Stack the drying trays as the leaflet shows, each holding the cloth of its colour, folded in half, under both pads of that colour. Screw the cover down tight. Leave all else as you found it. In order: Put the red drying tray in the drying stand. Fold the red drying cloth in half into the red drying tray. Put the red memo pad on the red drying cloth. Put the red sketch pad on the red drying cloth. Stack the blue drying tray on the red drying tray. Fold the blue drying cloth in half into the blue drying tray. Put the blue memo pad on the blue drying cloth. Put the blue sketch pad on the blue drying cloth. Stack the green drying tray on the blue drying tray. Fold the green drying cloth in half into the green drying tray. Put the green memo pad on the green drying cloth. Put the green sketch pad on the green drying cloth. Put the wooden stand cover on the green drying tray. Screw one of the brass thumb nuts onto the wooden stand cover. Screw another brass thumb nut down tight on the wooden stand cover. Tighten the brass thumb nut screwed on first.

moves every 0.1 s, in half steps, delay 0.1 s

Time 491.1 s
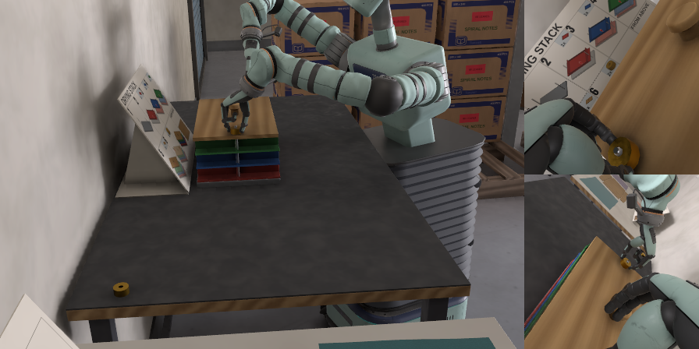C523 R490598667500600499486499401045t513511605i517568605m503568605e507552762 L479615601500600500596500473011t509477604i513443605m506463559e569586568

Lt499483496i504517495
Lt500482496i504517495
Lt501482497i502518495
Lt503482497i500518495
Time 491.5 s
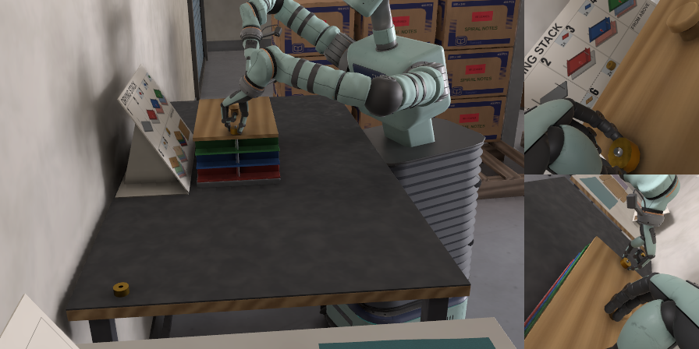C523 R490598667500600499486499401045t513511605i517568605m503568605e507552762 L479615601500600500596500473006t502472603i522444605m506463559e569586568

Li497518495
Lt497501501i503502500
Lt496505501i504500500
Li503499499
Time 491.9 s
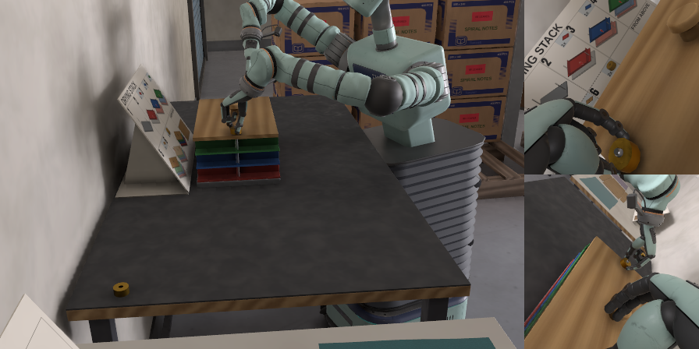C523 R490598667500600499486499401045t513511605i517568605m503568605e507552762 L479615601500600500596500473005t497472604i528446606m506463559e569586568

Lt502507500i497496499
Lt510508500i490493500
Lt515508500i485493500
Lt514504499i487497500
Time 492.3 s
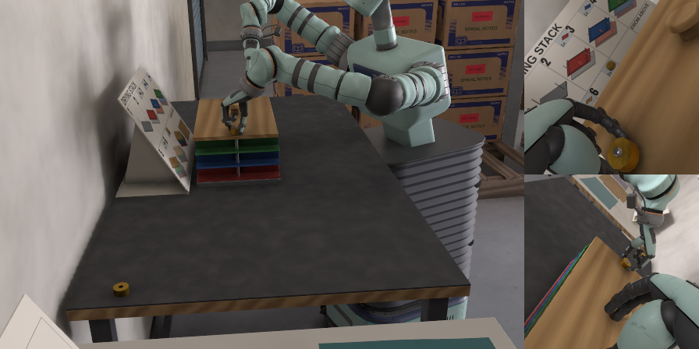C523 R490598667500600499486499401045t513511605i517568605m503568605e507552762 L479615601500600500596500473016t505479605i519439605m506463559e569586568

Lt508497499i493504499
Lt504489497i499512498
Lt502483497i502517497
Lt498484496i503516496
